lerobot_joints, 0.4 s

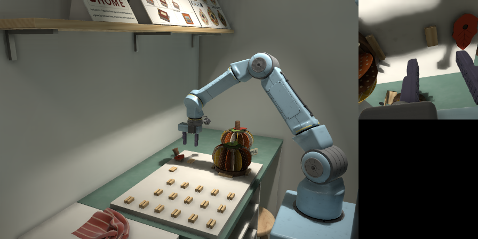R joints 28 37 23 93 -34 64 -105, 591 -117 116, 0 0 -100, 100 -1 0, 46. Torso joints 454. Base. Camera 47 1084 581, 45 -86 -26, -89 -46 0
{"j1.pos": 27.6, "j2.pos": 36.8, "j3.pos": 23.3, "j4.pos": 92.6, "j5.pos": -34.4, "j6.pos": 63.6, "j7.pos": -105.2, "grip.pos": 64, "t1.pos": 453.6, "forward.pos": 0.0, "left.pos": 0.0, "turn_left.pos": 0.0}

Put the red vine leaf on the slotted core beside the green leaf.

{"j1.pos": 22.7, "j2.pos": 48.4, "j3.pos": 20.9, "j4.pos": 80.4, "j5.pos": -37.3, "j6.pos": 64.7, "j7.pos": -104.5, "grip.pos": 64, "t1.pos": 453.6, "forward.pos": 0.0, "left.pos": 0.1, "turn_left.pos": 0.0}
